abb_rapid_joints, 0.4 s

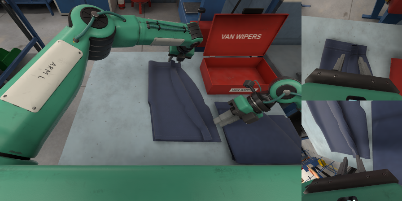R joints 53 84 -68 133 -73 61 -142, 361 -263 91, -9 57 -81, 0 -82 -58, 26. L joints 96 -13 -116 54 84 -70 69, 729 -129 82, 41 15 -90, 0 -99 -17, 44. Torso joints 609. Base. Head 0 55. Camera 127 -3 569, 57 0 -82, 0 -100 0
T_ROB_R: MoveAbsJ [52.8,83.8,-67.6,133.2,-72.8,60.7,-142.1], vmax, fine, tool0;
T_ROB_R: g_MoveTo 26.2;
T_ROB_L: MoveAbsJ [95.9,-12.7,-116.4,53.9,84.0,-69.9,68.9], vmax, fine, tool0;
T_ROB_L: g_MoveTo 44.2;
Set_torso [609.5];
Set_base [0.0,0.0,0.0];
Set_head [0.1,55.0];

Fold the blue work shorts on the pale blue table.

T_ROB_R: MoveAbsJ [56.7,79.9,-71.1,134.3,-76.1,60.1,-136.3], vmax, fine, tool0;
T_ROB_L: MoveAbsJ [96.8,-8.7,-116.4,58.5,83.0,-69.3,69.7], vmax, fine, tool0;
Set_base [-1.8,-25.2,0.0];
